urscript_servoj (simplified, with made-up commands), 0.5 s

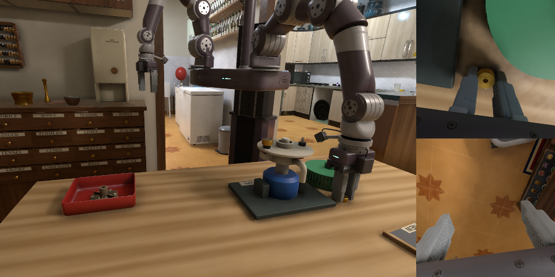R joints 15 5 34 120 0 21 -15, 321 -260 226, 0 0 -100, 0 100 0, 94. L joints 64 59 31 66 0 23 1, 250 579 18, -1 0 -100, -91 42 0, 24. Torso joints 808. Base. Camera 870 716 305, -67 -69 -27, -72 69 3
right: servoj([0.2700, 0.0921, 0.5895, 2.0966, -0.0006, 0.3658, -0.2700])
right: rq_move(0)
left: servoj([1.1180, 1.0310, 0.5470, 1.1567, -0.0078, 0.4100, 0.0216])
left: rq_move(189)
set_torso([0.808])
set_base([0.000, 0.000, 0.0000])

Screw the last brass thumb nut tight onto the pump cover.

right: servoj([0.2716, 0.0927, 0.5897, 2.0962, 0.0004, 0.3656, -0.2725])
left: servoj([1.1186, 0.9023, 0.5533, 1.2427, -0.0065, 0.4469, 0.1818])
left: rq_move(255)
